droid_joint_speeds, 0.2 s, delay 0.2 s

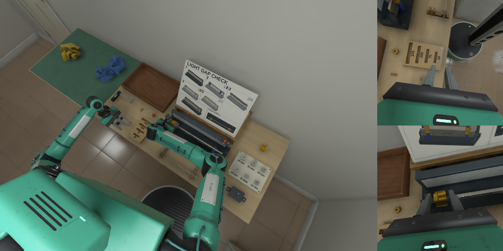R joints 52 -3 -94 75 9 -85 -81, 592 119 948, 67 -13 -73, -19 -98 0, 45. L joints 0 45 -2 104 73 -97 94, 438 385 996, -9 -44 -89, -98 19 0, 24. Torso joints 867. Base. Camera 220 -218 2022, 33 21 -92, 40 -91 -6

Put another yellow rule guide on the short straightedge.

[0.09, 0.26, 0.04, 0.48, 0.01, -0.22, -0.01, 0.59, 0.00, 0.00, 0.00, 0.00, 0.00, 0.00, 0.01, 0.78, 0.000, 0.000, 0.000, 0.00]
